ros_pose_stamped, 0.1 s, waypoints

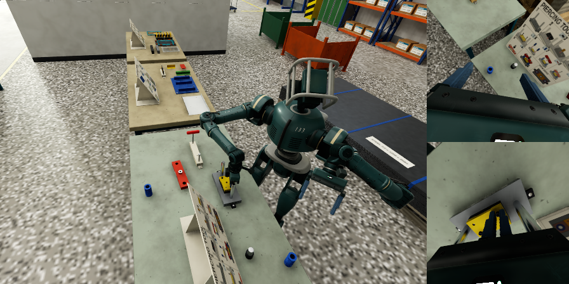R 413 -88 76, 0 0 -100, 72 70 0, 9. L 442 303 343, 66 12 -75, 18 -98 0, 104. Base. Camera 1081 326 1024, -58 -49 -65, -69 73 6
right_pose: {position: {x: 0.4134, y: -0.0878, z: 0.0757}, orientation: {x: -0.388, y: -0.921, z: 0.000, w: 0.001}}
right_gripper: {position: 0.0087}
left_pose: {position: {x: 0.4424, y: 0.3031, z: 0.3431}, orientation: {x: -0.931, y: -0.085, z: -0.355, w: 0.031}}
left_gripper: {position: 0.1036}
base: {forward: 0.0000, left: 0.0000, turn_left: 0.000}

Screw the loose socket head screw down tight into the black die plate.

right_pose: {position: {x: 0.4137, y: -0.0885, z: 0.0761}, orientation: {x: -0.737, y: -0.676, z: 0.000, w: 0.001}}
right_gripper: {position: 0.0000}
left_pose: {position: {x: 0.4425, y: 0.3028, z: 0.3432}, orientation: {x: -0.930, y: -0.085, z: -0.355, w: 0.031}}
base: {forward: 0.0005, left: 0.0000, turn_left: 0.000}
